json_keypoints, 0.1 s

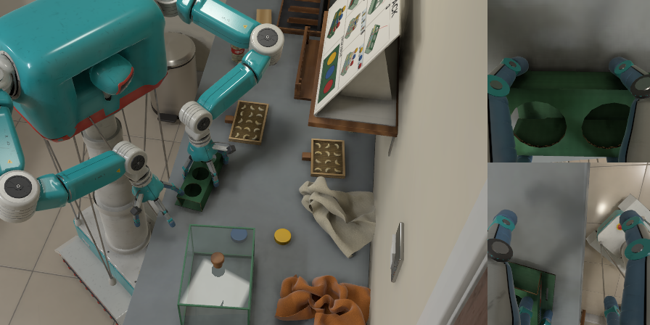R 390 -69 36, 19 17 -97, -98 15 -16, 126, tips 0 -73 123, 72 0 123, 0 72 123, -73 0 123. L 364 124 20, 8 6 -100, 97 -25 6, 107, tips 0 61 123, 61 0 124, 0 -60 124, -65 0 123. Base. Camera 1282 -580 1419, -47 44 -76, 68 73 0
{"right": {"points": [367.5, -89.0, 152.0, 461.3, -79.4, 47.8, 318.8, -57.7, 24.0], "thumb": [0.0, -73.1, 123.0], "index": [72.4, 0.0, 123.3], "middle": [0.0, 72.4, 123.3], "ring": [-72.9, 0.0, 122.9]}, "left": {"points": [354.8, 117.0, 139.8, 425.8, 107.5, 24.3, 302.7, 139.7, 16.4], "thumb": [0.0, 60.9, 123.3], "index": [61.2, 0.0, 123.6], "middle": [0.0, -60.0, 123.8], "ring": [-64.7, 0.0, 123.1]}, "base": [0.0, 0.0, 0.000]}

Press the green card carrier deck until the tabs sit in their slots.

{"right": {"points": [368.1, -87.2, 146.4, 460.7, -80.9, 41.1, 318.3, -60.5, 17.9], "thumb": [0.0, -73.0, 123.0], "index": [72.3, 0.0, 123.3], "middle": [0.0, 72.3, 123.3], "ring": [-52.0, 0.0, 128.5]}, "left": {"points": [351.8, 115.8, 142.4, 423.2, 106.2, 27.3, 300.5, 138.3, 18.7], "index": [61.5, 0.0, 123.5], "middle": [0.0, -60.2, 123.9], "ring": [-64.3, 0.0, 123.1]}, "base": [0.3, 0.0, 0.000]}
